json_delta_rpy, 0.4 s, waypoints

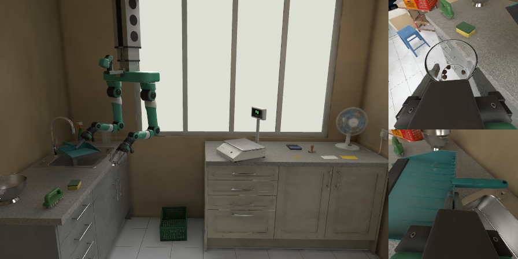R 419 -201 1070, 84 0 -55, 0 -100 0, 3. L 383 200 1024, 80 0 -60, 0 -100 0, 74. Base. Camera 1672 1751 1729, -81 -54 -24, -55 83 0

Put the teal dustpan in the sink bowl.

{"right": {"position": {"x": 0.5, "y": 0.4, "z": -31.4}, "rotation": {"roll": 0.3, "pitch": -0.3, "yaw": 0.0}, "grip": 0.00}, "left": {"position": {"x": 0.0, "y": 0.0, "z": -30.9}, "grip": 0.80}, "base": {"forward": -0.1, "left": -0.2, "turn_left": 0.0}}
